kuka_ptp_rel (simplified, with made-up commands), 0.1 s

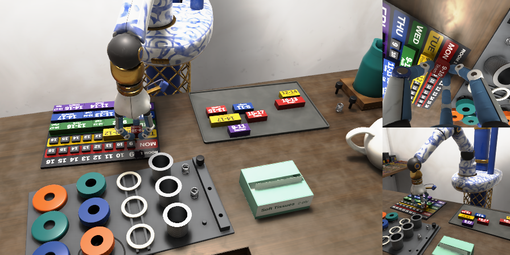R joints -16 49 -23 85 21 54 -21, 577 10 66, -8 -1 -100, 99 13 -8, 25, tips 0 -35 146, 12 7 147, -11 7 147. Torso joints 495. Base. Camera 1272 171 706, -75 -2 -66, -4 100 1

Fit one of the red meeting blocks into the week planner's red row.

PTP_REL {A1 0.44, A2 0.28, A3 0.10, A4 -0.04, A5 0.05, A6 -0.28, A7 -0.39}
GRIP(9.9)
